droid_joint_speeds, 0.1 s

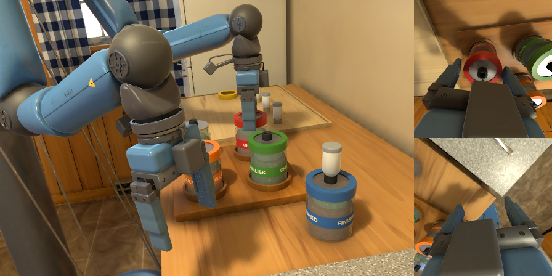R joints 36 -2 116 0 -106 0, 371 -431 125, 11 -8 -99, -60 -80 0, 94. L joints -30 26 77 0 -103 19, 521 -43 116, 0 -1 -100, -19 -98 1, 94. Torso joints 829. Base. Camera 416 -826 410, -1 92 -39, 99 -4 -10

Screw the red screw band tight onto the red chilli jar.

[0.00, 0.00, 0.00, 0.00, 0.00, 0.00, 0.00, 0.00, 0.00, -0.01, 0.00, 0.00, 0.19, 0.23, 0.000, 0.000, 0.000, 0.00]
